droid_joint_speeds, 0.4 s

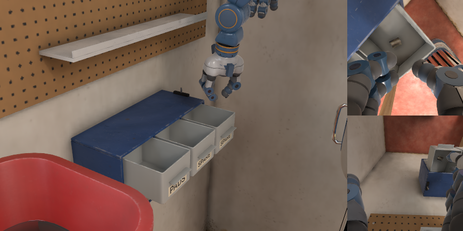R joints 12 31 21 105 -38 55 -58, 470 -169 1193, 0 0 -100, 0 100 0, 115, tips 0 -72 116, 15 70 117, -15 70 117. L joints -29 67 -24 96 25 16 44, 512 17 988, 16 -11 -98, -65 -76 -2, 18, tips 0 21 116, 15 -20 117, -15 -20 117. Torso joints 388. Camera 110 886 1357, 48 -76 -43, -84 -54 1

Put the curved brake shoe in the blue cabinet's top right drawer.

[0.00, 0.00, 0.00, 0.00, 0.00, 0.00, 0.00, 0.00, 0.000, 0.000, 0.000, 0.000, 0.000, 0.000, 0.000, 0.000, 0.000, -0.12, -0.21, -0.04, 0.27, 0.00, -0.03, 0.02, 0.85, 0.000, 0.000, 0.000, 0.000, 0.000, 0.000, 0.000, 0.000, 0.000, 0.000]
